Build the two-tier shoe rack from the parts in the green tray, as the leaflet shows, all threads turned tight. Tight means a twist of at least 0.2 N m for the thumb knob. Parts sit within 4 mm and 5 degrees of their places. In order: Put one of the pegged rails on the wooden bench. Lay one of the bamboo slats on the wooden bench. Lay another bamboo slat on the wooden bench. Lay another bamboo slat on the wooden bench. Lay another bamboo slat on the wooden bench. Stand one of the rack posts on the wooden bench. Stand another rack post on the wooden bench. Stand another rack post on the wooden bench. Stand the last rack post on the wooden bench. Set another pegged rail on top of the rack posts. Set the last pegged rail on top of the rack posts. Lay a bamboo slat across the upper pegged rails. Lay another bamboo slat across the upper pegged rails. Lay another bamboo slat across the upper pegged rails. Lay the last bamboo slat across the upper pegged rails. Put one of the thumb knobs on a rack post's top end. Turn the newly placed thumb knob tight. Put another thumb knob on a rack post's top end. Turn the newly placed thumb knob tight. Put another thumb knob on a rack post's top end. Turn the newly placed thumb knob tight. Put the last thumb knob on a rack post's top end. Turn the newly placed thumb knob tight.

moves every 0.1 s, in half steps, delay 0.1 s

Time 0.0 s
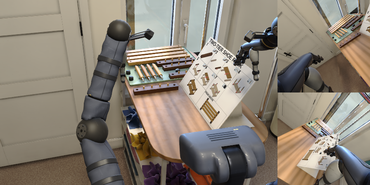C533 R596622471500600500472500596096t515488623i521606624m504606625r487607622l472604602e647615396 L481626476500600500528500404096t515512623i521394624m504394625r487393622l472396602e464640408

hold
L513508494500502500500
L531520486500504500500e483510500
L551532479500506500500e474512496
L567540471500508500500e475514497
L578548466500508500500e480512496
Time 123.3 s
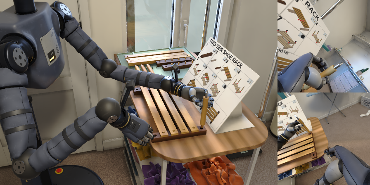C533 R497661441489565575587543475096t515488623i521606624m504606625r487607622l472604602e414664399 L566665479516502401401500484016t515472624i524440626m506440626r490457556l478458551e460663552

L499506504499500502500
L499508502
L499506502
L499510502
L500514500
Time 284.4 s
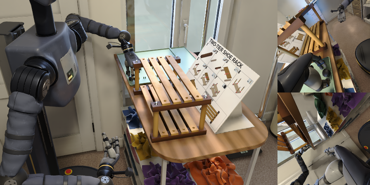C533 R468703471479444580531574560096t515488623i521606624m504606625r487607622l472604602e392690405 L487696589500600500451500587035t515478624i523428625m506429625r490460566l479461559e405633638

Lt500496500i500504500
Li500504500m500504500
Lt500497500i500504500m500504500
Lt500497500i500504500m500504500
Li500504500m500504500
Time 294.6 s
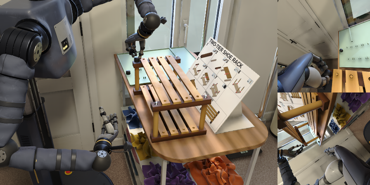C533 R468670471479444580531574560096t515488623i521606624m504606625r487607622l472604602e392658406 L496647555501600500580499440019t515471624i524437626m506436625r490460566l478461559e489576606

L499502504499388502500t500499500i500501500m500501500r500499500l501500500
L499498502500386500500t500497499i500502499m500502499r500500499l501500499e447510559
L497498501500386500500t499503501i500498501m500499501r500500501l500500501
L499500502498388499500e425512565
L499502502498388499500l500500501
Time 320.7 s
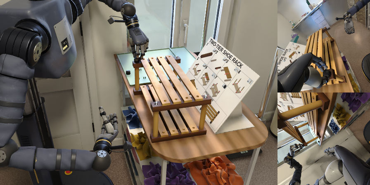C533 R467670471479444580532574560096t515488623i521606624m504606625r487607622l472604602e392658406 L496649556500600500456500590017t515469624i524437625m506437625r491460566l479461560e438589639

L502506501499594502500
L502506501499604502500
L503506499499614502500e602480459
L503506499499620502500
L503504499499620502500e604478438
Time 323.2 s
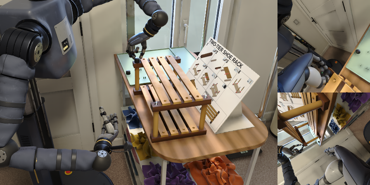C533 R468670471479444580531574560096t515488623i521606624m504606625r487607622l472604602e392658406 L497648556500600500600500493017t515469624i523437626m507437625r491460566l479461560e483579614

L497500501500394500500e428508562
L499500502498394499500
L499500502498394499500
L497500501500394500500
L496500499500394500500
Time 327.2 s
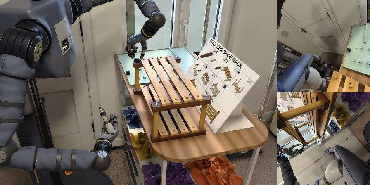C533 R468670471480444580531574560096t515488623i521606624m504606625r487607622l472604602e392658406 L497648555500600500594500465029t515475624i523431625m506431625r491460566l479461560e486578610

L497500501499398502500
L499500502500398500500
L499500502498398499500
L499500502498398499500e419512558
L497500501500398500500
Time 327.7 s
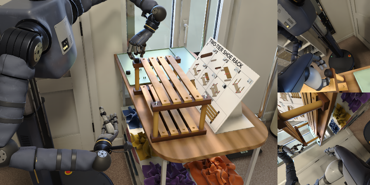C533 R468670471479444580531574560096t515488623i521606624m504606625r487607622l472604602e392658406 L497648556500600500582500557030t515476624i523431625m506431625r491460566l479461560e471582625

L497500501500398500500
L498500499501398498500
L496500499501400498500
L496500499498402499500
L498502499498422499500
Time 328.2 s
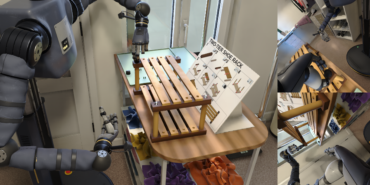C533 R468670471479444580531574560096t515488623i521606624m504606625r487607622l472604602e392658406 L496649556500600501502499600030t515476624i523431625m506431625r491460566l479461560e447586637

L498508499498462499500
L501512498501490498500
L503514499
L500510500t500495500i500504500m500504500
hold
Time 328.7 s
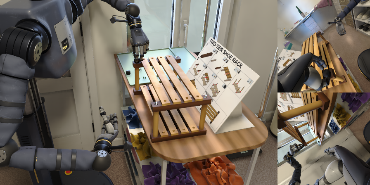C533 R468670471479444580531574560096t515488623i521606624m504606625r487607622l472604602e392658406 L496651556500600500467500594030t515476624i523431625m506431625r491460566l479461560e440588639

Lt500495500i500504500m500504500
L500500500t500501500i500504500m500504500
Li500504500m500499500
Lt501494498i500501499m500502499
Lt502479494i499506498m499507497r499500498l500500498
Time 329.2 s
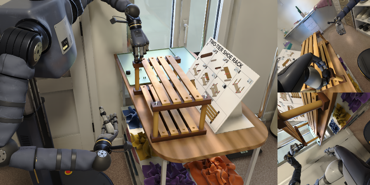C533 R468670471479444580531574560096t515488623i521606624m504606625r487607622l472604602e392658406 L496651556500600500467500594023t514474624i524436625m506435625r491460566l479461560e440588639

Lt503476492i499508497m499509496r500500497l501500497
L500500500500506500500t502478493i498510497m500510496r500500497
L501502498500520500500t502478493i498511497m500511496r500500497l501499497
L501504498500532500500r500500497
L500504500499536502500t501477492r500500497l500500498
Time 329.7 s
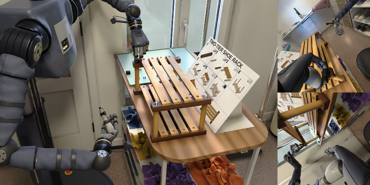C533 R468670471479444580531574560096t515488623i521606624m504606625r487607622l472604602e392658406 L496651556501600500473500596019t516470624i523435625m506436624r490460562l479461556e441588638

L500504500499534502500t501474490i498514495m500511495r500500497l500500498
Re500502500 L500504500500532500500t501471488i498515495m500512495l500500498e529488492
L498504499500532500500t501468486i498517494m500513494r500499498l500499498
L498502499500532500500t500469486l500499498
L498502499500530500500r499499498
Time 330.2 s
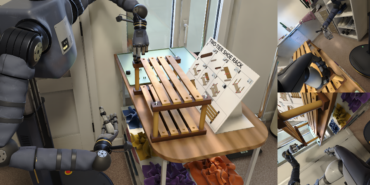C533 R468670471479444580531574560096t515488623i521606624m504606625r487607622l472604602e392658406 L496651556500600499504501600018t518469624i523435625m506437624r491460558l479460553e448586636

L500504500500528500500r499499499l500499499
L498504499502526501500
L498502499502524501500t498469487r500498499
L498502499500524500500
L500504500500522500500
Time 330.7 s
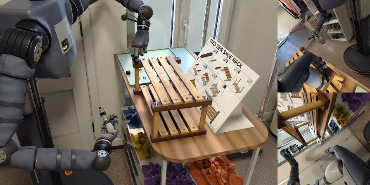C533 R468670471479444580531574560096t515488623i521606624m504606625r487607622l472604602e392658406 L496652556500600500528500596018t519469624i523435625m506437624r490458556l478458551e454585634

L500502500500520500500t496469487
L500502500500520500500
L500502500500516500500
hold
Lt495469487m499512495
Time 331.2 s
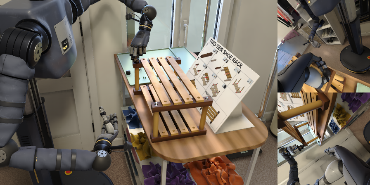C533 R468670471479444580531574560096t515488623i521606624m504606625r487607622l472604602e392658406 L496652556500600499544501590018t519469624i523435625m506437624r490457556l478458551e458584632

hold
hold
L500502500502464501500t496482494i499510497m500507497
L500500500502432501500t500498500i500501500m501501500
L499500502500448500500t501501500i500499500m501499500
L499500502498480499500t503502500i500497500m500499500
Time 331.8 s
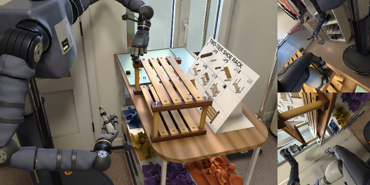C533 R468670471479444580531574560096t515488623i521606624m504606625r487607622l472604602e392658406 L496651556500600500521500598020t515470624i523435625m506436624r490457556l478458551e452585635

Lt502502499i500496500m500497499
Lt502503499i500496500m500497499
Li500498500
L498498499500494500500t499503500i500501500m500499500r500501502l500501501
L497498501500474500500t498502501i500501500m500499501r500502504
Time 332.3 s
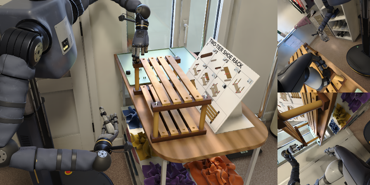C533 R468670471480444580531574560096t515488623i521606624m504606625r487607622l472604602e392658406 L496651556500600500513500599028t519474623i523430625m506432624r490457556l478458551e450586636

L499500502500452500500t497501501r500501503l501502505
L500500500500440500500i500499500m500499501r500501506l501501503
L498498499500442500500t498497500i500503500m500503501r500501507l501501506
L499498497500464500500t499495500i500504500
L501500498i500504500m500505500
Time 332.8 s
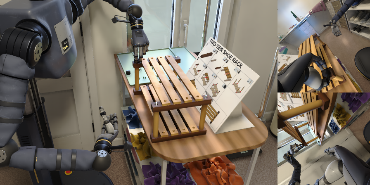C533 R468670471479444580531574560096t515488623i521606624m504606625r487607622l472604602e392658406 L496651556500600500472500596029t515476624i523431625m506431625r490460563l479461556e441588638

L502500501500498500500t500496500i500504500m500505500
Lt500501500i500504500m500505500l500500501
L500500500t500494499i500502500m500502499
Lt502480494i499507497m500507496r500500498l500500498
Lt503468487i498513495m500513493r500500497
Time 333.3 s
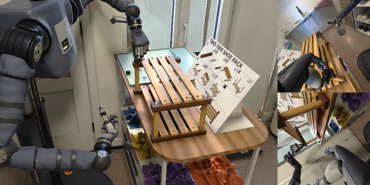C533 R468670471479444580531574560096t515488623i521606624m504606625r487607622l472604602e392658406 L496651556500600499467501594022t515474625i524436626m506437626r490460566l479461560e440589639

L500502500500502500500t504466485i498516494m499516492r500500497l501500497
L500502500500514500500i498517494r500500497l501499497
L500504500500526500500m499516493r500500497
L500504500500530500500r500500497l500500498
L500504500500530500500t502469487r500500497l500500498
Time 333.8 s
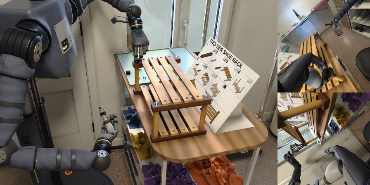C533 R468670471479444580531574560096t515488623i521606624m504606625r487607622l472604602e392658406 L496651556500600499476501597017t517469624i525436625m505437625r490460562l479460555e441588638

Re500500500 L500504500500530500500e526488493
L498504499502528501500t499468486r500499497l500499498
L498504499502526501500
L498504499500526500500t496468486i497518494m500513494l500499498
L500504500500526500500t495468486r499499499
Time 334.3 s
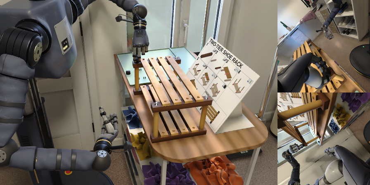C533 R468670471479444580531574560096t515488623i521606624m504606625r487607622l472604602e392658406 L496651556500600500501500600017t521470624i525436625m505439624r490459558l479459552e447586637

L499504502500524500500
L500504500499522502500
L500504500502522501500t493469486r500499499l500499500
L500504500502522501500
L500504500500520500500
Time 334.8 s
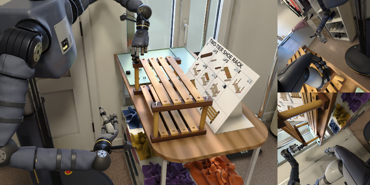C533 R468670471479444580531574560096t515488623i521606624m504606625r487607622l472604602e392658406 L496651556500600500522500598017t522469624i525435625m505439624r490458557l478459551e453585635

L500504500500518500500t491469486i496519493r500499499
L500504500500516500500
hold
Lt489469486
hold
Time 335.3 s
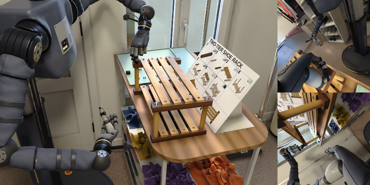C533 R468670471479444580531574560096t515488623i521606624m504606625r487607622l472604602e392658406 L496651556500600499534501594016t522469623i523435625m504440624r490457556l478458551e456584633

hold
L499502502502458501500t495485495i499510497m501506497
L499500502502422501500t501500500i500501500m500501500
L497500501500440500500t501501500i500498500m500499500
L500500500498476499500t502502500i499497500m500498500
Lt501502500i499496500m500497500
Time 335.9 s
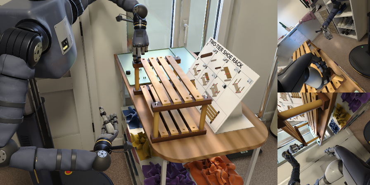C533 R467670471479444580531574560096t515488623i521606624m504606625r487607622l472604602e392658406 L496651556500600500498500600020t520472624i523434626m504438625r490457556l478458551e447587637

Lt499505500i500495500m500494500r500501502l500501501
Lt496504500i501498500m501494500r500503503l501502505
Lt495503500r500502506l500501503
Lt496501500m502498500r500501504l501501505
Ll501501504
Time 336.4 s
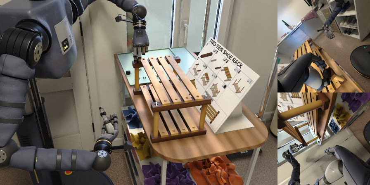C533 R468670471479444580531574560096t515488623i521606624m504606625r487607622l472604602e392658406 L496651556500600499496501600031t518476624i523429626m505431625r490460559l478460554e446587637

L500500500r500500502
Lr500500502l500501502
Lr500500502
Lr500500502l500500501
Lr500500502
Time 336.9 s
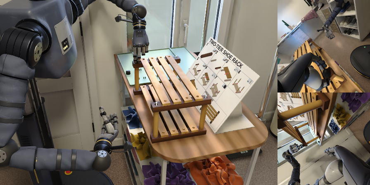C533 R468670471479444580531574560096t515488623i521606624m504606625r487607622l472604602e392658406 L496651556500600499496501600032t516477624i524430626m506430625r490460563l478461559e446587637

Lr500500502
L500488500
L500466500
L496450511500496500500
L491444535500488500500
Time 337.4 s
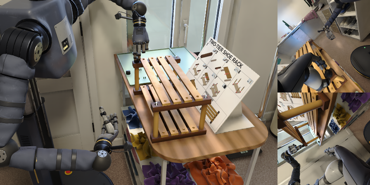C533 R468670471479444580531574560096t515488623i521606624m504606625r487607622l472604602e392658406 L496647556500600499496501600032t516477624i524430626m506430625r490460566l478461559e445587637

L483464560500482500500t499502501i500499500m500498501
L477500579500476500500
L475534585502476501500t499501500m500499500e401540506
L479556580502478501500e415540499
L482566573500480500500
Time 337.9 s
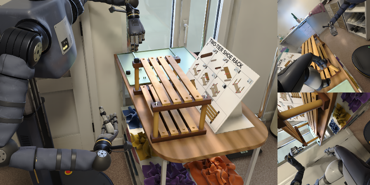C533 R468670471479444580531574560096t515488623i521606624m504606625r487607622l472604602e392658406 L491645575501600500477501597035t515478625i524429626m506428625r490460566l478461559e424593640

L482570568500482500500
L480570567502484501500
L482572568502484501500e454514491
L483572564500484500500e461514491
L485572561500484500500e471510493
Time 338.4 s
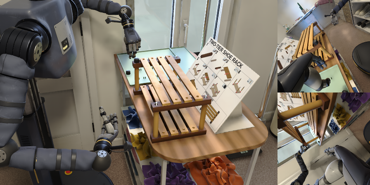C533 R468670471479444580531574560096t515488623i521606624m504606625r487607622l472604602e392658406 L486665593500600499461501592034t515478624i524429626m506428625r490460566l478461559e407599638

L485572554502486501500e481508495
L489566545502488501500e494504498
L491556533500492500500e507492503
L494550521500494500500e517484507
L496536509e515486506
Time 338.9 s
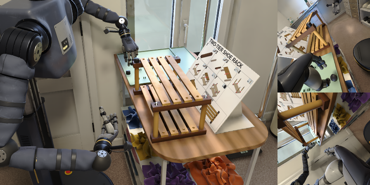C533 R468670471479444580531574560096t515488623i521606624m504606625r487607622l472604602e392658406 L483682605500600499452501588034t515478624i524429626m506428625r490460566l478461559e404600637

Le507492503
L500502500
L500498500
hold
L500508500
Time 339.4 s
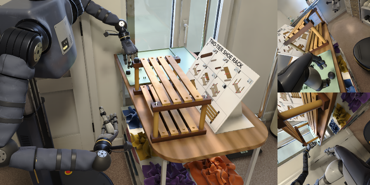C533 R468670471479444580531574560096t515488623i521606624m504606625r487607622l472604602e392658406 L483685606500600500451500587034t515478624i524429626m506428625r490460566l478461559e406598638

L500524500e519488505
L501536498e536484508
L500538500e536482508
L500532500501498498500e535488505
L500526500e526490504
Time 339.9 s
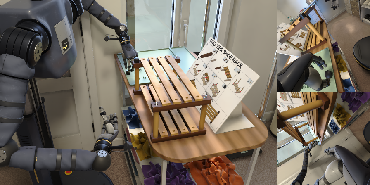C533 R468670471480444580531574560096t515488623i521606624m504606625r487607622l472604602e392658406 L483693606500600500451500587034t515478624i524429626m506428625r490460566l478461559e412596639

L498516499
hold
L500500500
hold
Lt500495500i500506500m500504500
hold
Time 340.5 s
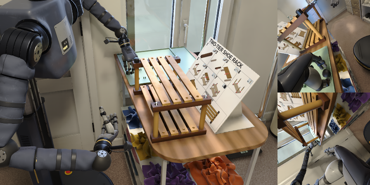C533 R468670471479444580531574560096t515488623i521606624m504606625r487607622l472604602e392658406 L483696606500600500450500587034t515478624i524429626m506429625r490460566l478461559e416595640

Lt500495500i500506500m500504500
Lt500496500i500506500m500505500
Lt500496500i500506500
Lt500501500i500501499m500505500
Li500500499m500505500
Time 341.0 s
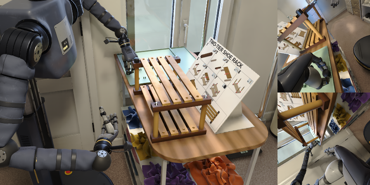C533 R468670471479444580531574560096t515488623i521606624m504606625r487607622l472604602e392658406 L483696606500600500450500587022t515473625i524437626m506435625r490460566l478461559e416595640

Lt501492498i499505499m500502499
Lt501484496i499509498m500503498r500500497l501500497
Lt501487497i499507499m500501499
L500498500t501487497i499507498m500504498r500500497
L500490500t502487497i499508498r500500497l501500498
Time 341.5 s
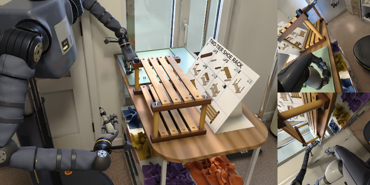C533 R468670471479444580531574560096t515488623i521606624m504606625r487607622l472604602e392658406 L483696606500600500450500587020t514472624i524438626m506436625r490460563l479461557e416595640

L500480500l501500498e496488500
L500470500r500500497l500500498e491480501
L501460498r500500497l500500498e485480500
L500454500e481482499
L498462499r500499498l500499498e479486498
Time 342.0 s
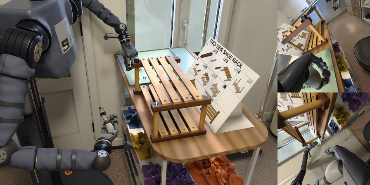C533 R468670471479444580531574560096t515488623i521606624m504606625r487607622l472604602e392658406 L483688606501600500450500587020t514472624i525438626m507436625r490460559l479461554e413591640

Le490498498
hold
L501500503t503487497i498508497r499499499l500499499
hold
L500500500
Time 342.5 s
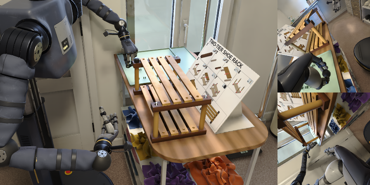C533 R468670471479444580531574560096t515488623i521606624m504606625r487607622l472604602e392658406 L483684606500600500450500587020t515472624i524438626m507437625r490459557l478459552e411590640

L503488493r500499499l500499499
L509466482500502500500
L517446468
L527430455
L530422445
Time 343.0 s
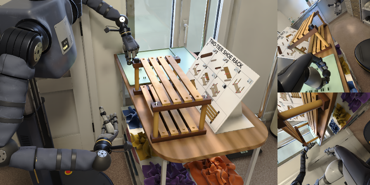C533 R468670471479444580531574560096t515488623i521606624m504606625r487607622l472604602e392658406 L485676601501600500451500587020t515472624i524438626m507437625r490458556l478458551e410589639

L531420439499502502500
L533422433
L533424431500502500500
L533426427
L532430424500502500500
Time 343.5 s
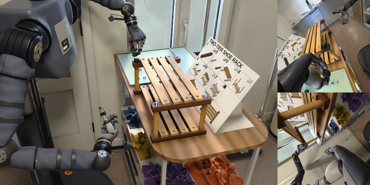C533 R468670471479444580531574560096t515488623i521606624m504606625r487607622l472604602e392658406 L494655584500600500452500588020t515472624i524438626m507437625r490458556l478458551e415587640

L532434420
L531440416
L531448411
L528454408500502500500
L524462402
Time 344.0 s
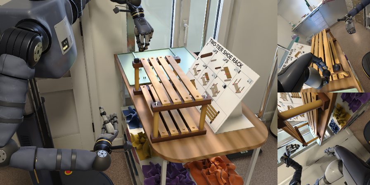C533 R468670471479444580531574560096t515488623i521606624m504606625r487607622l472604602e392658406 L502639562500600500453500588020t515472624i524438626m507437625r490458556l478458551e434588640

Re500500500 L523470399e604490470
L520480396498500499500
L518488395
L514494394498502499500i498509498r500499499
L514500394t502486496i498510497e597490433
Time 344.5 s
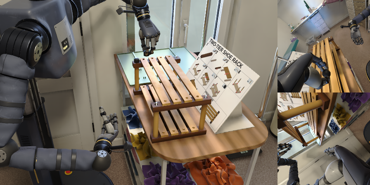C533 R468670471479444580531574560096t515488623i521606624m504606625r487607622l472604602e392658406 L508633534500600500454500589020t515472624i524438626m507437625r490458556l478458551e462586630

Re500500500 L512506393t502484495m499505498
L512506393500502500500t502482495i498512496m499506498
L510508392
L510514394
L512510393
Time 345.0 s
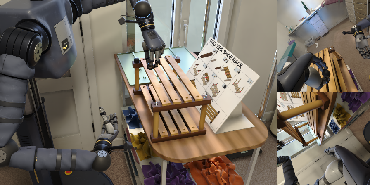C533 R468670471479444580531574560096t515488623i521606624m504606625r487607622l472604602e392658406 L511634505499600500456499590019t515472624i524438626m506437625r490457556l478458551e487584609

L512508393498502499500
L511508395
L512510399499502497500
L512516410
L512522425498502499500
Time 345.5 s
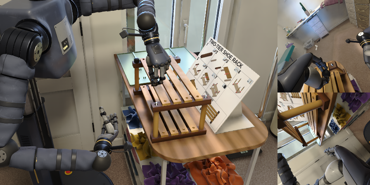C533 R468670471479444580531574560096t515488623i521606624m504606625r487607622l472604602e392658406 L514637476500600500457500590019t515472624i524438626m506437625r490457556l478458551e501586582

L509528445e511512446
L505534470500502500500
L503528488
L501514498
L500502500
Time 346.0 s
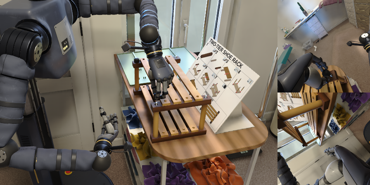C533 R468670471479444580531574560096t515488623i521606624m504606625r487607622l472604602e392658406 L516644466499600500458500591019t515472624i524438626m506437625r490457556l478458551e504589569

hold
L500500500
L497500501
L495500502 B503500500
L488500502 B506500500
L486500503 B508500500
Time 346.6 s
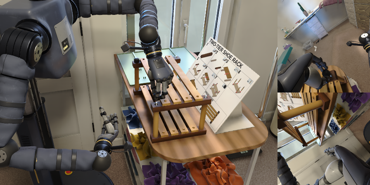C533 R468670471479444580532574560096t515488623i521606624m504606625r487607622l472604602e393658406 L515644466500600500458500591019t515472624i524438626m506437625r490457556l478458551e505590569

L482502502 B510500500
L475500503 B512500500
L473500502 B514500500
L471500503 B515500500
L471500503 B515500500
